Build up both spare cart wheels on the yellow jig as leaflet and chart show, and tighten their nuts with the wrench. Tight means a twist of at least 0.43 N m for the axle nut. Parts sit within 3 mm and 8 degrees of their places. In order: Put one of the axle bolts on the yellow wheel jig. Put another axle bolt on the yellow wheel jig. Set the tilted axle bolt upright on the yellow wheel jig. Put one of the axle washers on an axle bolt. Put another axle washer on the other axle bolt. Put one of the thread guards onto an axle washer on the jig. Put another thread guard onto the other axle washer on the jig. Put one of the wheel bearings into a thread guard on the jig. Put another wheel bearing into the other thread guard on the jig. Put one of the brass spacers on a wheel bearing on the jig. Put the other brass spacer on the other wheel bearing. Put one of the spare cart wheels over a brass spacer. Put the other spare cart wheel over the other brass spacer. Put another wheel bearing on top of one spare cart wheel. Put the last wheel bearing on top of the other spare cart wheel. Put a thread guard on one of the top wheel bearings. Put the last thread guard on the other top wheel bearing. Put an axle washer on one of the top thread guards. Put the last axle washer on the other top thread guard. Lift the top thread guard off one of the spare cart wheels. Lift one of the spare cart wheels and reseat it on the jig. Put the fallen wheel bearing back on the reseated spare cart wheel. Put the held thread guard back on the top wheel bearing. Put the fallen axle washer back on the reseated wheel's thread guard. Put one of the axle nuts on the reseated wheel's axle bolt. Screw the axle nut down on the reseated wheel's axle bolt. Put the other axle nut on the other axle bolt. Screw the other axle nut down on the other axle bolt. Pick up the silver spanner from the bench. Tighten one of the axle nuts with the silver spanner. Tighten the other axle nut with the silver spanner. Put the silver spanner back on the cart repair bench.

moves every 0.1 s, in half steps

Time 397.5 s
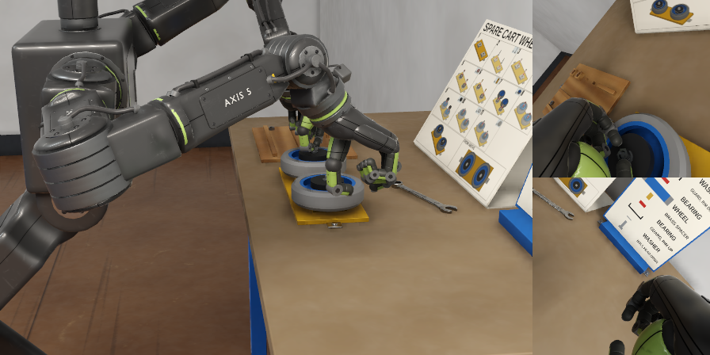C518 R528600527500600501593499536013t518527607i517567607m507543574r490540566l478539559e445572476 L517619643501600500472501404008t517470606i518436608m506457574r490460566l478460559e486537684

L496500499499396502500
L496500499499420502500e514514468
L497500500500444500500t500499500e502486464
L497496500500472500500
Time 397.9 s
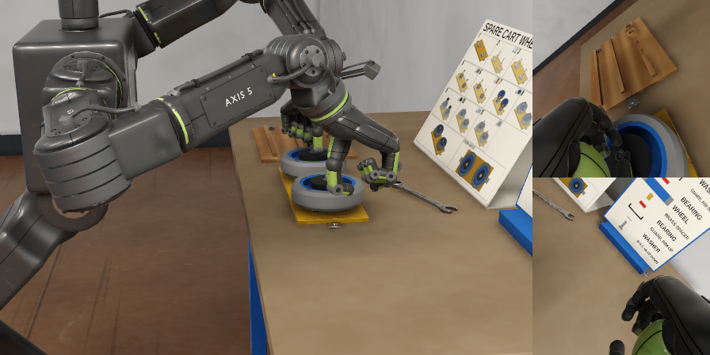C518 R528600527500600501593499536013t518527607i517567607m507543574r490540566l478539559e445572476 L517619642501600501525501403008t517469606i518436608m506457574r490460566l478460559e489539676

hold
hold
hold
Li501506499
L498498499498502499500t500501500
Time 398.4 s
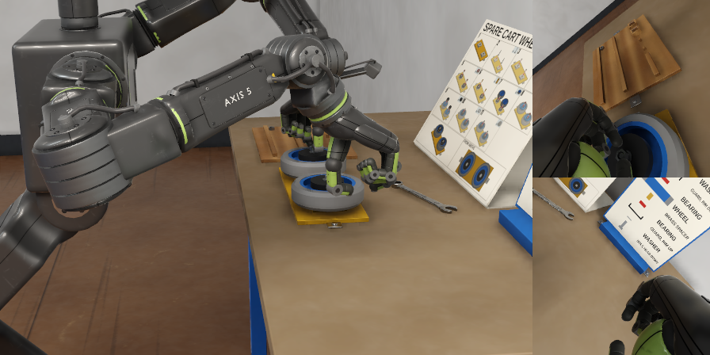C518 R528600527500600501593499536013t518527607i517567607m507543574r490540566l478539559e445572476 L517619642500600501526501403006t517469606i518439608m506457574r490460566l478460559e489538675

L498498499498506499500i501505500
L497498500500514500500i500505500
L499498502500532500500i500505500e493488500
L499498502500550500500t500499500i500501499
